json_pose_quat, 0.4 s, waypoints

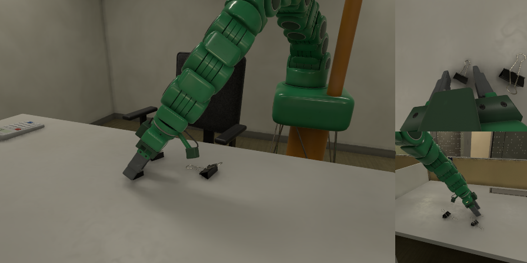R 438 760 773, 56 17 -81, 17 -98 -9, 52. Camera 109 1217 1084, 32 -87 -37, -94 -35 1
{"arm": {"position": [0.438, 0.760, 0.773], "rotation": [0.070, -0.950, -0.069, -0.298], "gripper": 0.052}}

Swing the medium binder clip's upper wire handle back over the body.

{"arm": {"position": [0.437, 0.760, 0.772], "rotation": [0.068, -0.950, -0.069, -0.297], "gripper": 0.057}}
